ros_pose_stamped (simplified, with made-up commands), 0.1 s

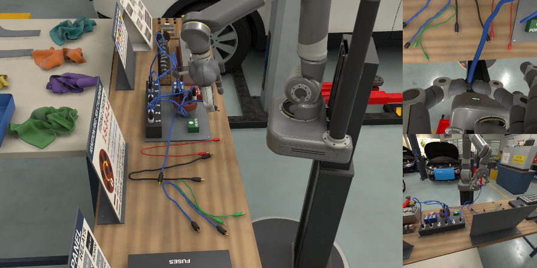R 361 152 282, -21 -2 -98, 13 -99 -1, 9, tips 0 -18 158, 30 95 176, 0 14 160, -30 94 176. Base. Camera 198 1501 1171, 11 -79 -60, -99 -17 3
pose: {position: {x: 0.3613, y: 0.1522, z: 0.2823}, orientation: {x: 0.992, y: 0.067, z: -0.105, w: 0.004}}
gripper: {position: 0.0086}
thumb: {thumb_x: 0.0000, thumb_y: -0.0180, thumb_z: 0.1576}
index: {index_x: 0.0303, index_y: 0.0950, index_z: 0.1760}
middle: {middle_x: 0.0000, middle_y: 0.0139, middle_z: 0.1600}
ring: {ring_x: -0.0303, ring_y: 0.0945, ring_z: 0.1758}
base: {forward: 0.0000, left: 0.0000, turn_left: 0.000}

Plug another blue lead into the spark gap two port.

pose: {position: {x: 0.3679, y: 0.1360, z: 0.2861}, orientation: {x: 0.986, y: 0.145, z: -0.081, w: 0.011}}
gripper: {position: 0.0000}
thumb: {thumb_x: 0.0000, thumb_y: -0.0034, thumb_z: 0.1491}
index: {index_x: 0.0303, index_y: 0.0948, index_z: 0.1760}
middle: {middle_x: 0.0000, middle_y: -0.0100, middle_z: 0.1445}
base: {forward: 0.0001, left: 0.0000, turn_left: -0.001}
